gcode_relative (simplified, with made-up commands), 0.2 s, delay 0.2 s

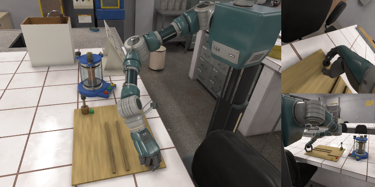R 498 116 25, 0 -1 -100, -16 99 -1, 37, tips 15 20 124, 23 72 126, 6 73 126, -10 41 66, -21 39 60. Base. Camera 785 511 644, -43 -72 -55, -87 49 4

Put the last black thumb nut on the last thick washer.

G91 G1 X0.0 Y0.0 Z0.0 A0.0 B0.0 C0.0 S23.7
M100 (thumb) -0.9 1.4 0.0
M100 (index) 0.0 -3.2 0.0
M100 (middle) 0.0 -3.7 0.0
